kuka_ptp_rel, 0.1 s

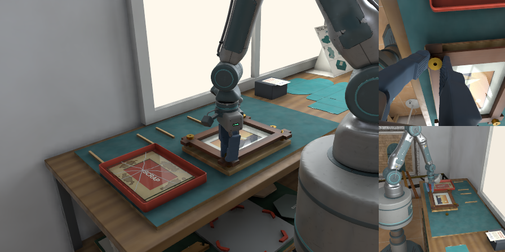R joints -35 25 138 -10 15 143, 339 200 70, 6 -2 -100, 99 -15 6, 24. Torso joints 227. Base. Camera -416 672 557, 83 -39 -40, -45 -89 -6

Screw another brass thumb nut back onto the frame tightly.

PTP_REL {A1 -0.11, A2 0.11, A3 -0.27, A4 -0.90, A5 0.80, A6 10.64}
GRIP(14.5)
